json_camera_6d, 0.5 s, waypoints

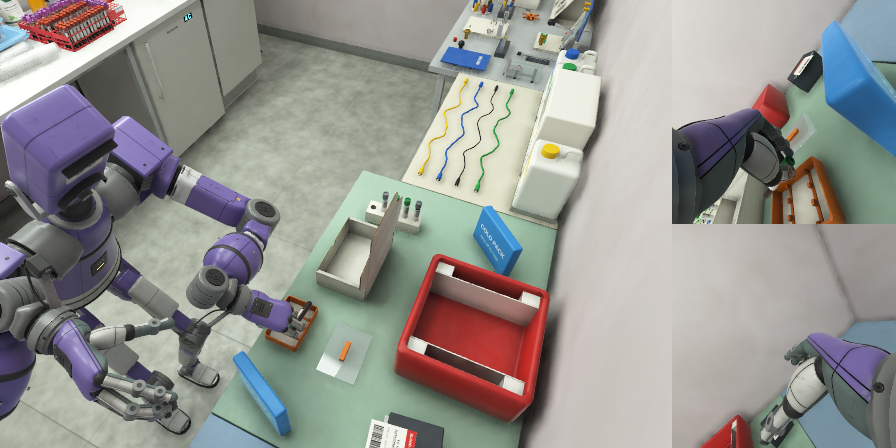R -228 182 593, 89 8 44, 27 67 -69, 96, tips 15 -12 123, 21 106 124, 4 106 125, -13 107 122. L -105 241 1008, 35 44 83, -89 -13 44, 11, tips 15 -32 124, 24 -59 126, 6 -57 125, -10 -42 56. Base. Camera 993, 0 -65 -76
{"right": {"position": [-0.228, 0.182, 0.593], "rotation": [0.352, -0.738, -0.576, 0.275, 0.669, -0.690], "gripper": 0.096, "thumb": [0.015, -0.012, 0.123], "index": [0.021, 0.106, 0.124], "middle": [0.004, 0.106, 0.125], "ring": [-0.013, 0.107, 0.122]}, "left": {"position": [-0.105, 0.241, 1.008], "rotation": [-0.298, 0.890, -0.346, -0.888, -0.126, 0.442], "gripper": 0.011, "thumb": [0.015, -0.032, 0.124], "index": [0.024, -0.059, 0.126], "middle": [0.006, -0.057, 0.125], "ring": [-0.010, -0.042, 0.056]}, "base": [0.000, 0.000, 0.000]}

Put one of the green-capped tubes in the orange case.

{"right": {"position": [-0.228, 0.182, 0.593], "rotation": [0.352, -0.738, -0.576, 0.275, 0.669, -0.690], "gripper": 0.096, "thumb": [0.015, -0.012, 0.123], "index": [0.021, 0.106, 0.124], "middle": [0.004, 0.106, 0.125], "ring": [-0.013, 0.107, 0.122]}, "left": {"position": [-0.107, 0.259, 1.029], "rotation": [-0.299, 0.889, -0.347, -0.888, -0.126, 0.442], "gripper": 0.000, "thumb": [0.017, -0.048, 0.119], "index": [0.022, -0.049, 0.123], "middle": [0.006, -0.052, 0.123], "ring": [-0.010, -0.043, 0.056]}, "base": [0.000, 0.000, 0.000]}
